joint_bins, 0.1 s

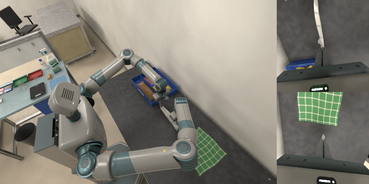R joints 100 22 -111 91 99 -73 -34, 644 -87 149, 1 0 -100, -98 -18 -1, 2. L joints 100 27 -111 100 96 -73 -9, 608 111 142, 0 0 -100, -98 -17 0, 2. Torso joints 749. Base. Camera 320 -497 1150, 12 63 -77, 93 -35 -13

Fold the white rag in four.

128 128 128 128 128 128 128 0 128 128 128 128 128 128 128 0 128 128 128 128
